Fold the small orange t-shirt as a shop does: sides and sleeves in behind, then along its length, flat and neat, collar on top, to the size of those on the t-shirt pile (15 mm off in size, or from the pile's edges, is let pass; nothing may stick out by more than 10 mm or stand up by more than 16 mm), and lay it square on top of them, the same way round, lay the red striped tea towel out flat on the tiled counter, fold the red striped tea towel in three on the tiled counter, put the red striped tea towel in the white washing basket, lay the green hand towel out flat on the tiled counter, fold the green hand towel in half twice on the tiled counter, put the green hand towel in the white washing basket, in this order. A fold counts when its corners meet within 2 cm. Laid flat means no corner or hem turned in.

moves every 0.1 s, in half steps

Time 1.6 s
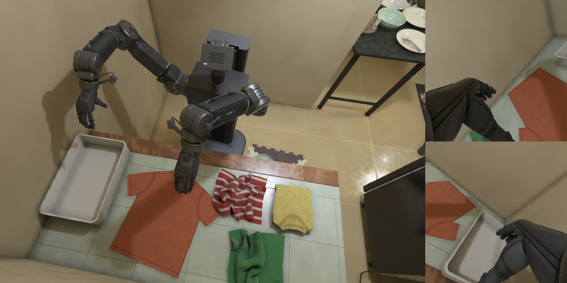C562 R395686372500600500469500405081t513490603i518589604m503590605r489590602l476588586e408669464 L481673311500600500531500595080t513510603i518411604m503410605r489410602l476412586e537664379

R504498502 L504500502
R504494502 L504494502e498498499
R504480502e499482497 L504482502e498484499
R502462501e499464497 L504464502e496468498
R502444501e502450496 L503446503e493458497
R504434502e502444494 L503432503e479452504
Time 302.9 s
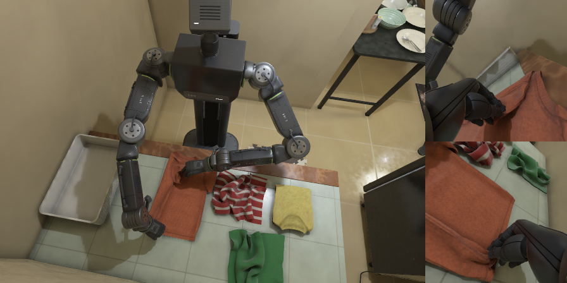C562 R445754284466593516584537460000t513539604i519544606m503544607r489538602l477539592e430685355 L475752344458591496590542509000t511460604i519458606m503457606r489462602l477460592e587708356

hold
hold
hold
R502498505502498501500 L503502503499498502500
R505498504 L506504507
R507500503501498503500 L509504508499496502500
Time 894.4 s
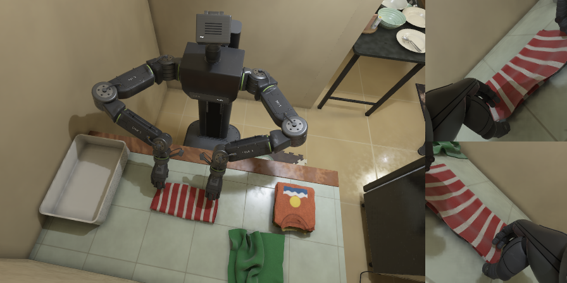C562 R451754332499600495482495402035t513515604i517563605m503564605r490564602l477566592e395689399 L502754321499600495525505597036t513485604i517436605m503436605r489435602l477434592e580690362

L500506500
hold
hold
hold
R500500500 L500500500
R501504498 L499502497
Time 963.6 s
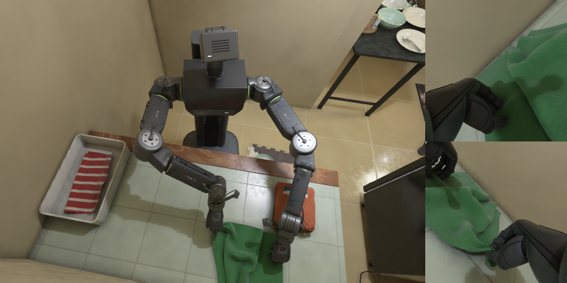C562 R510751284499600492496492400000t515535603i517549606m502545605r489540603l477542592e445688344 L565758259501600500515500599016t513475604i517445605m503446605r490450602l476449592e591702353

R489498504500502500500
R485498504
R485498504
R484498506500502500500
R484498506498504499500
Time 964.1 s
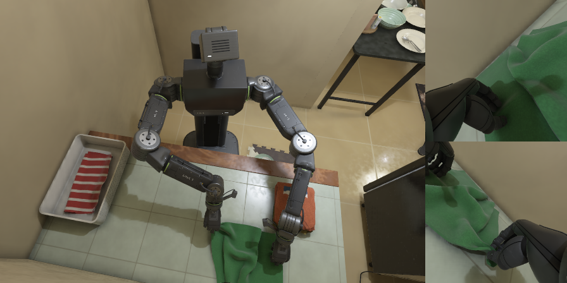C562 R507751285499600491495491401000t515535603i517549606m502545605r489540603l477542592e443687345 L565758259500600500515500599016t513475604i517445605m503446605r490450602l476449592e591702353

R484498506
R485498504
R483496504500502500500
R483496504
R485496504500502500500
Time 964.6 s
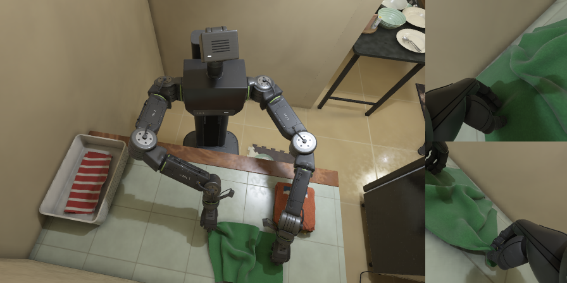C562 R504750285499600491493491401000t515535603i517549606m502545605r489540603l477542592e440687345 L565758259500600500515500599016t513475604i517445605m503446605r490450602l476449592e591702353

R485498504500502500500
R485498504500504500500e495494502
R484498506
R484498506
R484498506498502499500
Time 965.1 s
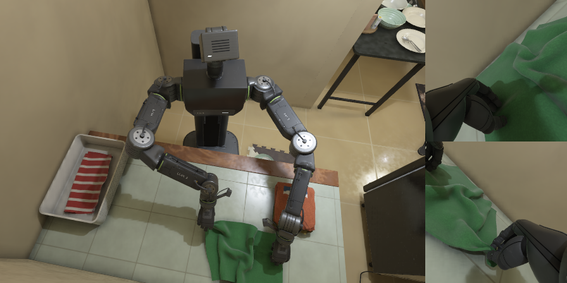C562 R501750286499600491491491401000t515535603i517549606m502545605r489540603l477542592e438686346 L565758259500600500515500599016t513475604i517445605m503446605r490450602l476449592e591702353

R483498504
R483496504
R485496504500502500500
R485498504
R485498504499504502500i499477489
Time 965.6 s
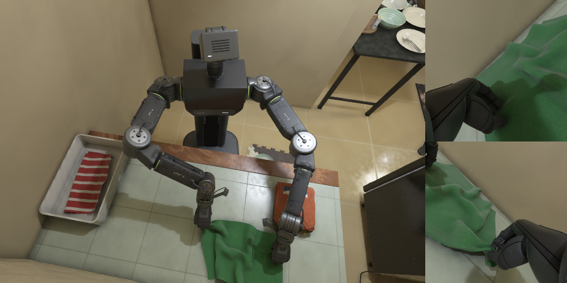C562 R498750287499599490490490401000t515535603i517549606m502545605r489540603l477542592e435685346 L565758259501600500515500599016t513475604i517445605m503446605r490450602l476449592e591702353

R485498504
R484498506
R484498506498502499500
R484498506
R485496504
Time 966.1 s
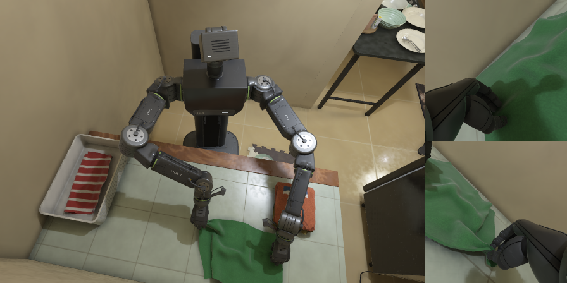C562 R495750287499599489488489401000t515535603i518549606m502545605r489540603l477542592e432685347 L565758259501600500515500599016t513475604i517445605m503446605r490450602l476449592e591702353

R485496504500502500500
R485496504500504500500
R485498504
R485498504
R485498504500502500500
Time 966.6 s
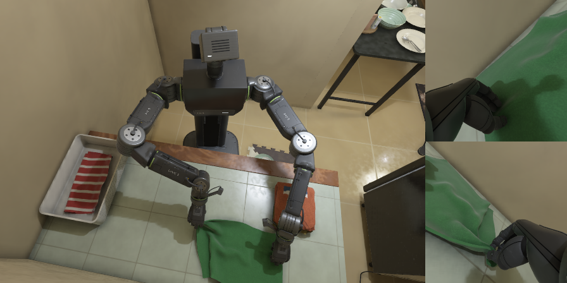C562 R492749288499599489487489402000t515535603i518549606m502545605r489540603l477542592e430685348 L565758259501600500515500599016t513475604i517445605m503446605r490450602l476449592e591702353

R484498506
R484498506498502499500
R485496504
R488496503500502500500e497492503
hold
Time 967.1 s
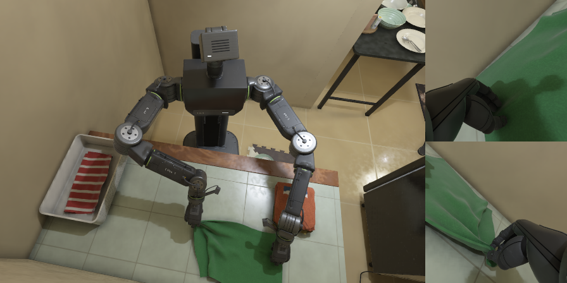C562 R489749288499599488486488402000t515535603i518549606m502545605r489540603l477542592e427684349 L565758259501600500515500599016t513475604i517445605m503446605r490450602l476449592e591702353

hold
hold
hold
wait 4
R492500503 L491500505
R482500506 L482500506
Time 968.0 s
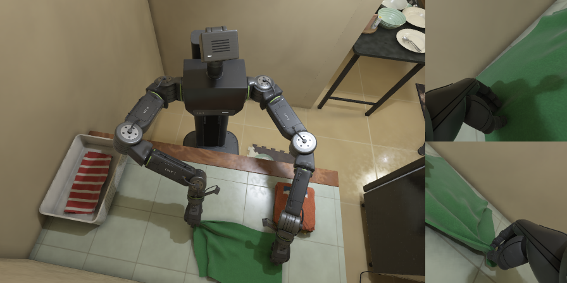C562 R488749289499599489485489402000t515535603i518549606m502545605r489540603l477542592e427683349 L565758260500600500515500599016t513475604i517445605m503446605r490450602l476449592e591702353

R473500506 L473500508
R468500508 L468500508
R465500507 L464500508
R464500508 L463500510
R462500508 L460500511
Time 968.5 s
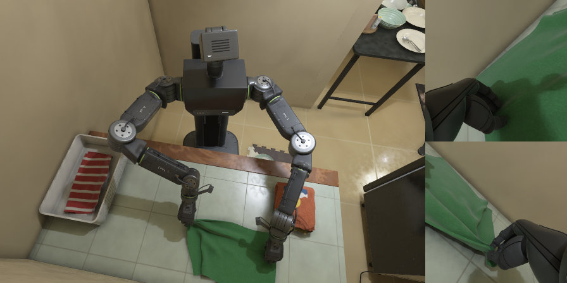C562 R482749290499599489485489402000t515535603i518549606m502545605r489540603l477542592e422684351 L558758261501600500515500599016t513475604i517445605m503446605r490450602l476449592e589701353

R461502509 L460500511
R459502511 L459500511
R457502510 L456502512
R456502512e468498519 L454502511
R456502512e467494521 L453500513
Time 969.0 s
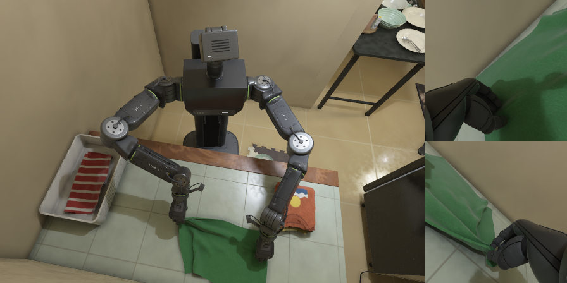C562 R474750291499599489485488402000t515535603i518549606m502545605r489540603l477542592e414684355 L550758262501600500515500599016t513475604i517445605m503446605r490450602l476449592e587700352

R455500513 L452500514
R453502513 L452500514
R454502515 L454502517e481492494
R455500518 L455500520
R457500523 L457500525
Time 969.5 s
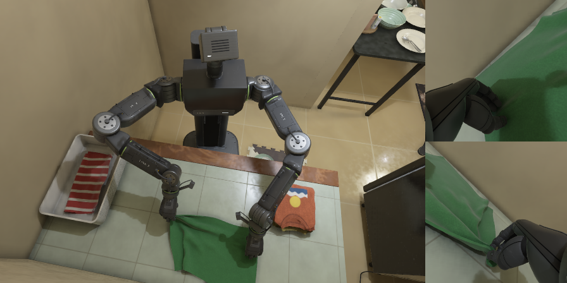C562 R463750294499599488485488402000t515535603i518549606m502545605r489540603l477542592e406684360 L540758265501600500515500599016t513475604i517445605m503446605r490450602l476449592e584698351

R460500528 L460502528
R462502532 L460502533
R464502534 L461500535
R463500536 L462500538
R465500537 L464500539
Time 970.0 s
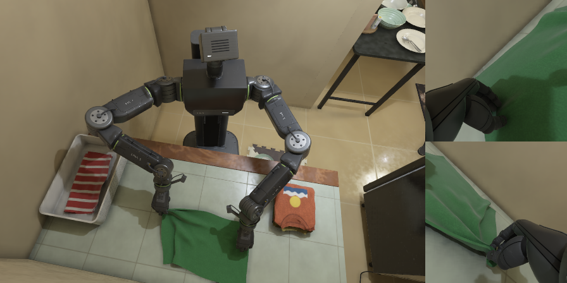C562 R456751300499599488485488402000t515535603i518549606m502545605r489540603l477542592e398686367 L532758271501600500515500599016t513474604i517445605m503446605r490450602l476449592e584696351

R466500538e468502534 L466500540
R468500539e473502532 L466500540
R469500537 L468502539
R470500535 L469502537
R470500535 L472500536e496490500
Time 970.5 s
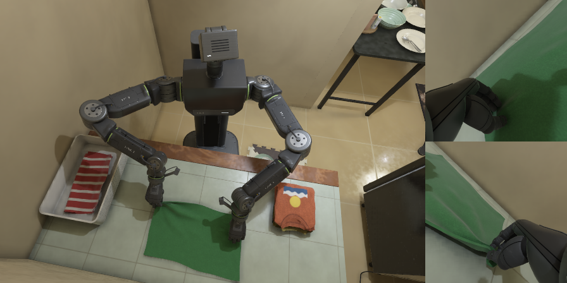C562 R448751308499599488485488402000t515535603i518549606m502545605r489540603l477542592e391687375 L524758279501600500515500599016t513474604i517445605m503446605r490450602l476449592e584695351

R472502536 L472500536
R474500535 L473500537
R475500533 L474500535
R478500532e473522537 L477500534
R480500533 L478500532
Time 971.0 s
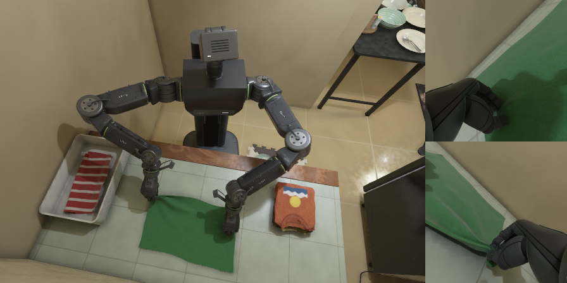C562 R442751315499599488485488402000t515535603i518549606m502545605r489540603l477542592e385690383 L519758286501600500515500599016t513474604i517445605m503446605r490450602l476449592e583693351

R480500531 L480500531
R483500530 L482502532
R484500528 L485500530
R486498527 L486500527
R492498518
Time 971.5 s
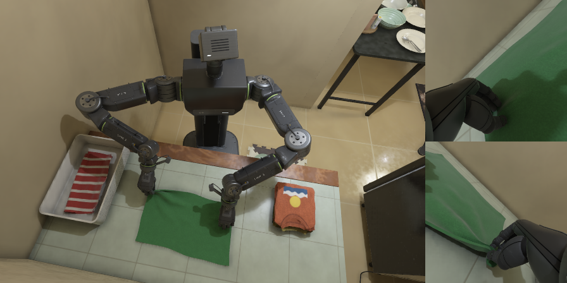C562 R438751321499599489485488402000t515535603i518549606m502545605r489540603l477542592e381694391 L515758292501600500515500599016t513474604i517445605m503446605r490450602l476449592e583692351

L496500509
hold
hold
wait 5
Rt502527485i499481492m502494497r500503500l499502501 L502496501
R503498503t499506496i500497498m501508500r499514502l496512502 L502492501
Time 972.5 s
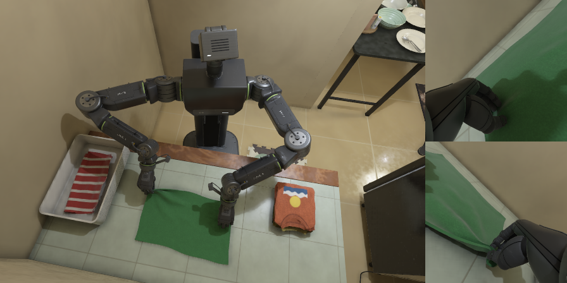C562 R438751322499599489485489402000t515535603i516550606m503545605r489540603l477543592e380694392 L514758293501600500515500599016t513474604i517445605m503446605r490450602l476449592e582692350

R502498505t498480502i502516500m501522501r498528501l498525501 L502486501
R501498507t497470502i503522500m500525501r500526499l500526499 L501482503
R501498507t498470501i501522499r501516498l502517499 L501480503t500504500i500498500m500498500r500493500l500492500
R501496507t499484499i500511499m500510499r501509498l501510498 L501480503t500510500i500493500m500492500r500487500l499487500
Rt500495499i500503499l502505499 L502480501i500493500m500492500l500488500
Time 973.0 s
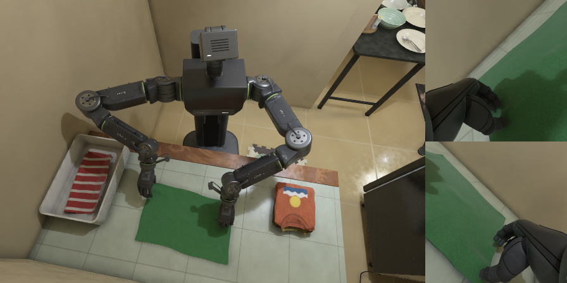C562 R438751322499599489485489402054t513506605i518574605m503571605r489570602l475572593e380694392 L514755293501600500515500599023t513478604i517442605m503443605r489443602l476441592e583691351

R502496505 L503480499l501493500
R502496505 L502480496
R502496505 L501478494r500499500
R502496505 L501478494
R502494505 L499480493
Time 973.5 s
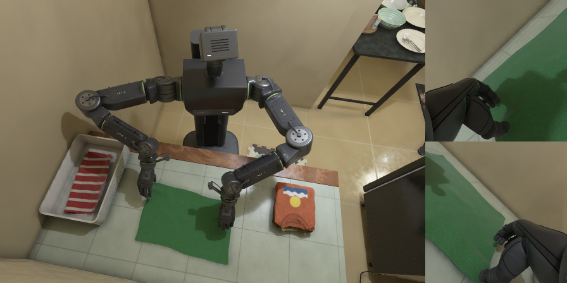C562 R438751323499599489485489402056t513505604i518573605m503574605r489573602l477575592e380694393 L514751292501600500515500599034t513484604i517437605m503437605r489437602l477434592e583689351

L499482491
R503494503 L499484491
R503494503 L499486491
R503494503 L501488494
L502490496
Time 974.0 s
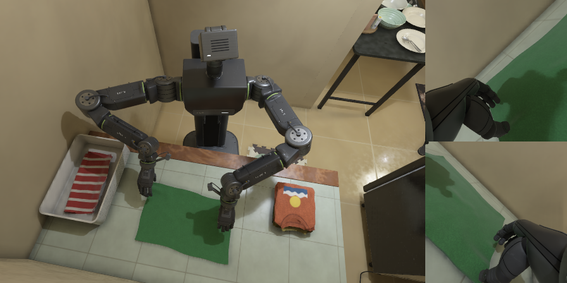C562 R438750323499599489485489402056t513505604i518573605m503574605r489573602l477575592e380694393 L514748289501600500515500599034t513484604i517437605m503437605r489437602l477434592e582688351

Le496494500
hold
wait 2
L501500503
hold
hold
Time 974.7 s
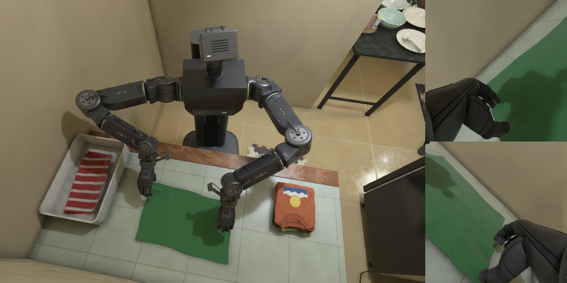C562 R438750324499599489485489402056t513505604i518573605m503574605r489573602l477575592e380695393 L514747289501600500515500599034t513484604i517437605m503437605r489437602l477434592e581687351

L504500502
hold
L504500500
hold
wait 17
L503498503
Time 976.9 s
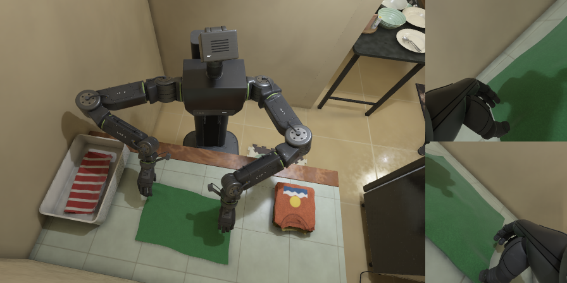C562 R438750324499599489485489402056t513505604i518573605m503574605r489573602l477575592e380695393 L514747289501600500515500599034t513484604i517437605m503437605r489437602l477434592e581687351

R504498500 L507498503 B500500498
R511498496497498501500 L514498502500498500500 B499500495
R517498490497496501500 L523498501500496500500 B499500492
R525498487500494500500 L532498503500494500500 B499500489
R531498483500494500500 L539500501500492500500 B498499485
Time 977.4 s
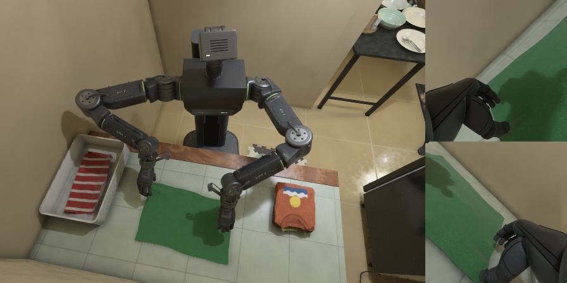C562 R438750324498599488485488402056t513505604i518573605m503574605r489573602l477575592e380694394 L514747289501600500515500599034t513484604i517437605m503437605r489437602l477434592e582687350

R537498479500492500500 L546500500500492500500 B498499483
R541498476500490500500e522478453 L552498501500490500500 B498499481
R544498473500490500500 L556498500500490500500 B497500479
R548498470500490500500 L561498500500488500500 B497500478
R549496471498488499500 L563498501500490500500e537496516 B497499478
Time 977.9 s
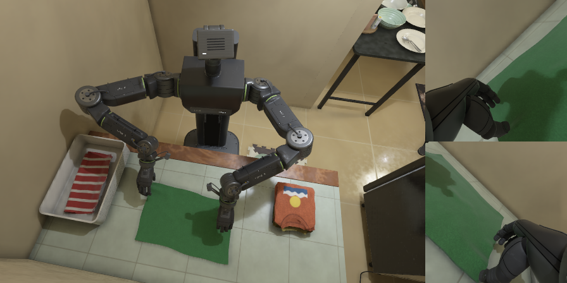C562 R438750324498599489484489402056t513505604i518573605m503574605r489573602l477575592e381690394 L513747289501600500516500599034t513484604i517437605m503437605r489437602l477434592e582687348

R549498471498488499500 L563500501500490500500e537498516 B497499478
R545500471498488499500 L559500499500490500500e535498515 B498499479
R544498473500490500500 L556498500500488500500e533500514 B498499480
R541498474500490500500 L553498499500490500500e531502513 B498500482
R538498477500492500500 L548498501500492500500e526502511 B498500484
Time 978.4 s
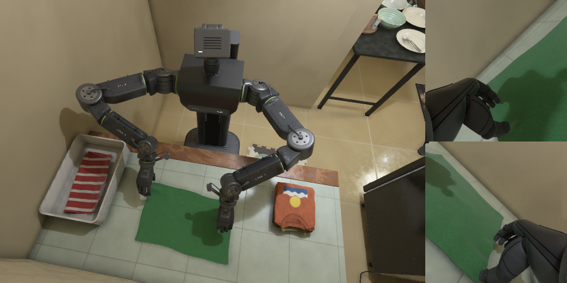C562 R437750324498599489484489402056t513505604i518573605m503574605r489573602l477575592e382688395 L513747289500600500516500599034t513484604i517437605m503437605r489437602l477434592e583687347

R534498482498492499500 L543498501500492500500e522502509 B498499487
R526498485 L532500501e517502507 B498499490
R517500492500496500500 L521500502500496500500e511502505 B499500493
R511498496500498500500 L514500502 B500500496
R505498498
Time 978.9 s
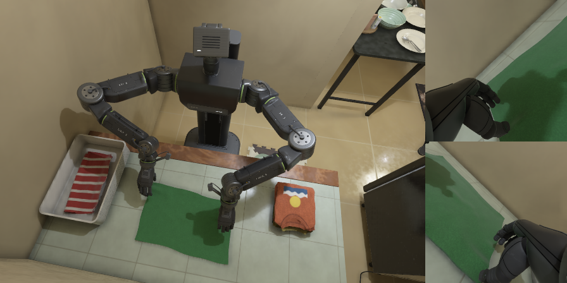C562 R438750324499599489485488402056t513505604i518573605m503574605r489573602l477575592e384687396 L514747289500600500515500599034t513484604i517437605m503437605r489437602l477434592e584687347

hold
hold
hold
R499494487t500502500i500498500r500499500l500499500 L500496489t500504500i500496500m500496500r500496500l500497500
R496490470503500499500m500498500l500501500 L501496477t500509500i500491500m500491500r500491500l500493500
R494488454504502500500l500501500 L502496466500502500500t500508500
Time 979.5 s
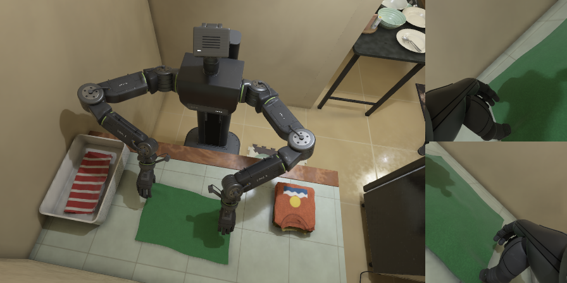C562 R438749321499599489485489402053t513506604i518572605m503573605r489572602l477575592e384687395 L514747287500600500515500599046t513490604i517431605m503431605r489430603l477429592e583687347

R493486445504502500500l500499500 L501496461l500495500
R491488440504502500500 L501494457500502500500l500498500
R490488437504502500500e528490466 L500494454500502500500
R490490433504502500500l500499500e532492461 L500494450500504500500
R489492430504502500500l499503499e534494460 L500496450
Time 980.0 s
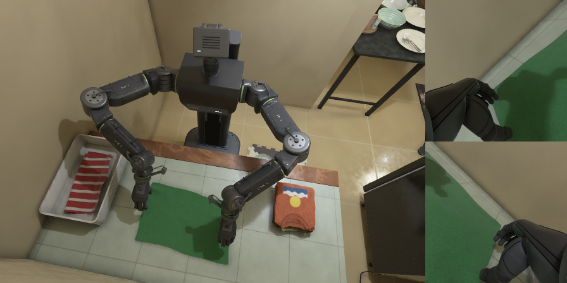C562 R436747307499600494483494402052t513507604i518571605m503572605r489572602l478569593e389685388 L514746277501600501518499598052t513493604i517429605m503428605r489428602l477426592e579689345

R489494428504502500500e534500460 L500498450500504500500
R488496427504502500500e538504457 L500498450
R488500427504502500500e540508456 L500498450500502500500
R489504430503502499500l500499500e543512455 L499502452500502500500
R488508432503504499500l499503499 L498510454
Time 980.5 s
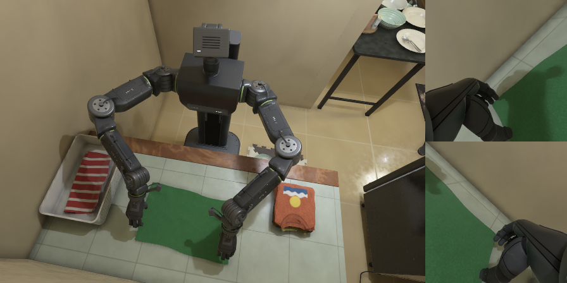C562 R433747291500600498482498402052t513507604i518571605m503572605r489572602l478569593e397685379 L514747265501600502520498598052t513493604i517429605m503428605r489428602l477426592e572691342

R488514436503504499500 L497514457
R488520441503504499500 L499522461497502501500
R489524445503504499500 L500524465
R491524450502504501500l501500500 L498524469
R492524457502502501500l500503499 L498522473
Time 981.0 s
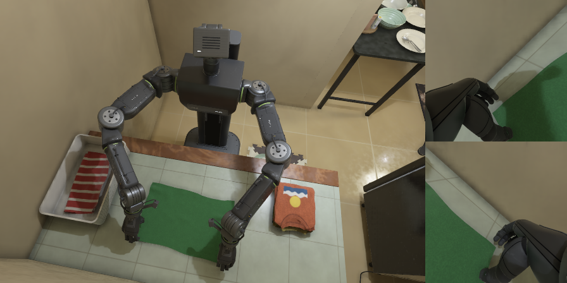C562 R431751279501600501479501402052t513507604i518571605m503572605r489572602l478570593e406691371 L513752257500600502521498598052t513493604i517429605m503428605r489428602l477426592e564696340

R497518472502502501500l500500499 L498514484
L499506493
Rl499504499
L501498503500500500500
R498498504
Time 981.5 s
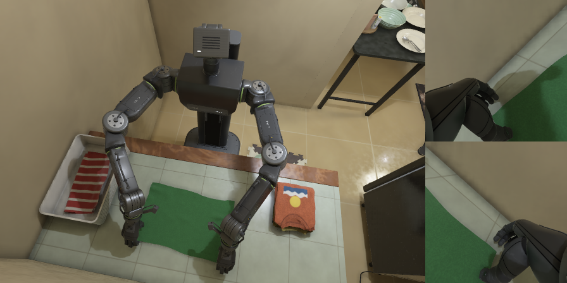C562 R431753276500600502479502402052t513507604i518571605m503572605r489572602l478572593e410693368 L513753255500600502521498598052t513493604i517429605m503428605r489428602l477426592e561698339

Rl500500499
Rl500500499
Rl500500499
Rl499504499
L500496504
hold
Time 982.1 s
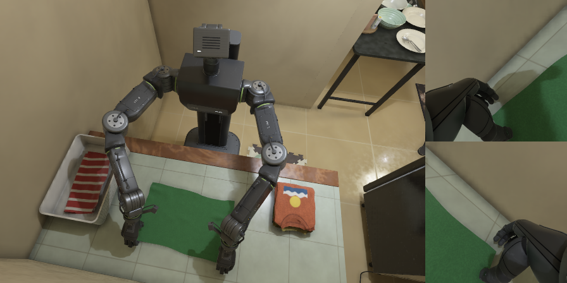C562 R430753276500600502479502402052t513507604i518571605m503572605r489572602l478570593e410693369 L513753255500600502521498598052t513493604i517429605m503428605r489428602l477426592e561698339

Rl500500499
L500498504
hold
Rl499505498
hold
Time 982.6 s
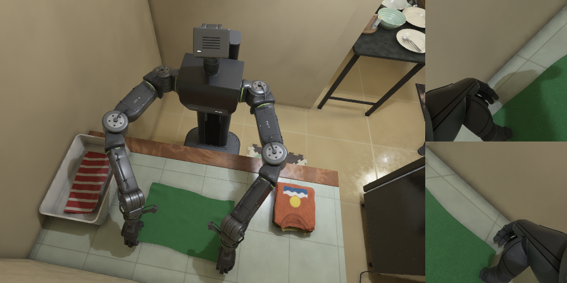C562 R430753276500600502479502402052t513507604i518571605m503572605r489572602l478569593e410693369 L513753255500600502521498598052t513493604i517429605m503428605r489428602l477426592e561698339

R500500504 L500500504
R500504504 L500504504
R500506504l500499500 L502506505
R500510504l499503499 L502510505500502500500
R500510504 L502510505
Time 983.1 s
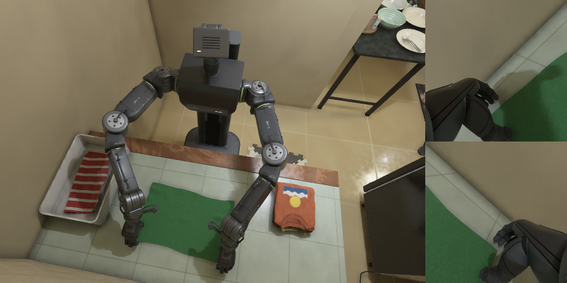C562 R430754276500600502479502402052t513507604i518571605m503572605r489572602l478569593e409694369 L513754255500600502521498598052t513493604i517429605m503428605r489428602l477426592e561699339

R502512505 L502512505
R502512505 L501512503
R500514504 L501514503
R501512503 L501514503
R501512503l500499500 L500512504
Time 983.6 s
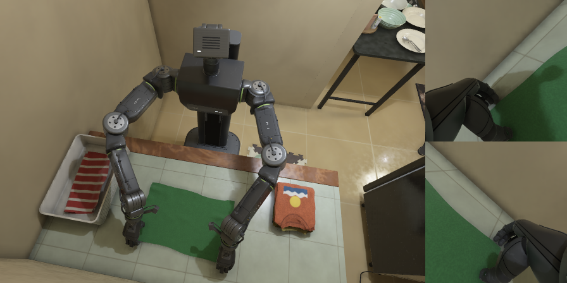C562 R430757277500600502479502402052t513507604i518571605m503572605r489572602l478570593e409695368 L513757255500600502522498598052t513493604i517429605m503428605r489428602l477426592e561701339

R501510503l499503499 L500510504
R501510503 L500510504
hold
L501506503
R499498502 L501498503
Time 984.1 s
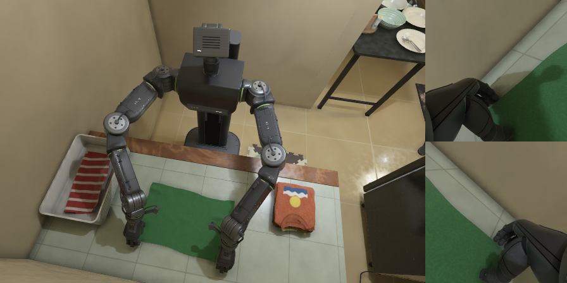C562 R431759277500600502479502402052t513507604i518571605m503572605r489572602l478570593e410696368 L513759256500600502522498598051t513492604i517429605m503428605r489428602l477426592e561702339

hold
hold
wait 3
R500502504 L499500502
L499502502
R501504503 L499504502
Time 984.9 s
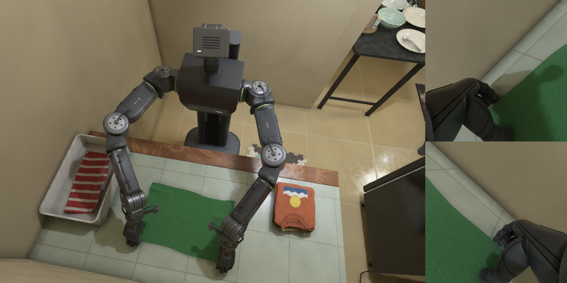C562 R430758277500600502479502402052t513507604i518571605m503572605r489572602l478570593e409696368 L513758256500600502522498598052t513493604i517429605m503428605r489428602l477426592e561701339

R499504502t499500501 L501504503
R499506502 L500506504t500501501
hold
hold
Rl500499500
Rl499503499
